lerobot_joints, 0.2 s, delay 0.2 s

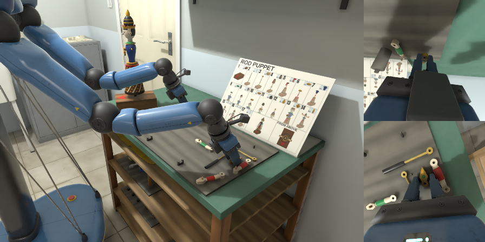R joints 25 41 61 15 -79 149, 713 -455 26, 47 5 -88, 11 -99 0, 29. L joints -29 41 68 -15 -85 -148, 694 -52 58, 47 4 -88, -9 100 0, 16. Torso joints 543. Base. Camera 312 -1044 520, 31 84 -45, 94 -34 0
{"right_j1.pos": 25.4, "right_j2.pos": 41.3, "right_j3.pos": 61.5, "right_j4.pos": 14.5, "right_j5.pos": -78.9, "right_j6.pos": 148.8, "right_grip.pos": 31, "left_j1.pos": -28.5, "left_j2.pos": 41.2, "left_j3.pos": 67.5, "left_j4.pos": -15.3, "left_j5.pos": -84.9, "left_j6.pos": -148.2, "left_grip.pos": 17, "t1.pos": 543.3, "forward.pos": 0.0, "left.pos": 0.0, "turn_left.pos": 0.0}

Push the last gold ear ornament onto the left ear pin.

{"right_j1.pos": 25.4, "right_j2.pos": 41.0, "right_j3.pos": 62.0, "right_j4.pos": 14.4, "right_j5.pos": -78.7, "right_j6.pos": 149.2, "right_grip.pos": 0, "left_j1.pos": -28.5, "left_j2.pos": 41.2, "left_j3.pos": 67.4, "left_j4.pos": -15.3, "left_j5.pos": -84.9, "left_j6.pos": -148.2, "left_grip.pos": 0, "t1.pos": 543.3, "forward.pos": 0.0, "left.pos": 0.1, "turn_left.pos": 0.0}
